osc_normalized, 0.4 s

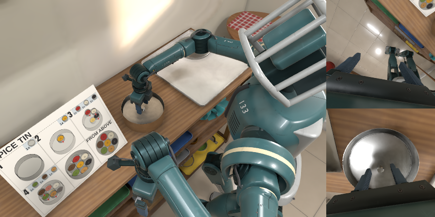R 518 -80 69, 0 -1 -100, -6 -100 1, 54. L 285 350 332, 0 0 -100, 0 -100 0, 110. Base. Camera 172 581 1006, 22 -58 -79, -93 -36 0

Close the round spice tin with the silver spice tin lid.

[-0.051, -0.346, 0.229, 0.004, -0.007, -0.273, 0.02, 0.000, 0.000, 0.000, 0.000, 0.000, 0.000, -1.00, 0.000, 0.000, 0.000]
